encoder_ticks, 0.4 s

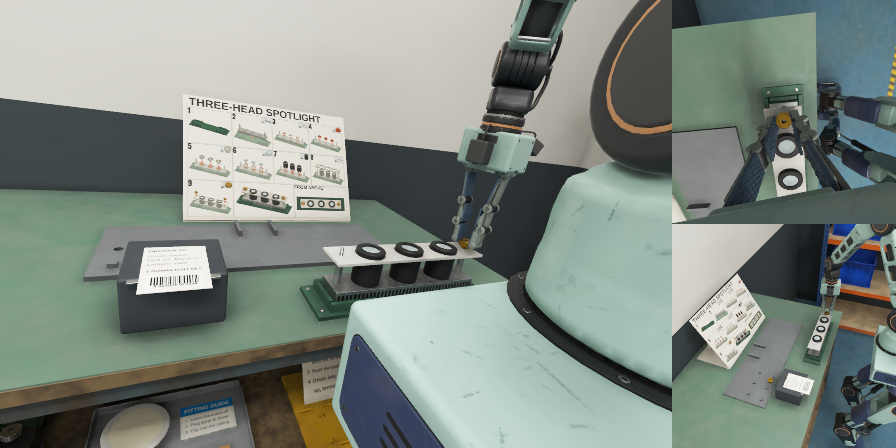R joints 24 23 -12 121 8 36 39, 359 -233 113, 0 0 -100, -99 -15 0, 22. Torso joints 363. Base. Camera -36 254 291, 83 -45 -33, -42 -89 15
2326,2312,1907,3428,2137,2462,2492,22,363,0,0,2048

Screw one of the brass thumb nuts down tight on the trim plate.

2221,2325,1786,3428,2215,2470,2908,12,363,0,0,2048
